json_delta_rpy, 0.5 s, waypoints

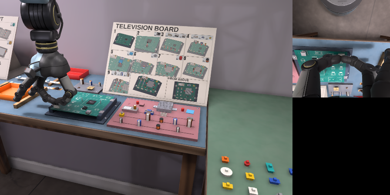R 572 -32 36, 0 1 -100, 10 100 1, 0, tips 0 -13 158, 30 124 157, 0 8 161, -30 120 162. Camera -27 -426 379, 89 14 -43, 16 -99 2

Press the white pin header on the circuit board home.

{"arm": {"position": {"x": 0.2, "y": -0.1, "z": -11.4}, "rotation": {"roll": -0.6, "pitch": 0.0, "yaw": 0.0}, "thumb": {"thumb_x": 0.0, "thumb_y": 0.0, "thumb_z": -1.0}, "index": {"index_x": 0.0, "index_y": -3.1, "index_z": 3.1}, "middle": {"middle_x": 0.0, "middle_y": -2.0, "middle_z": -2.0}, "ring": {"ring_x": 0.0, "ring_y": 3.1, "ring_z": -2.6}}}
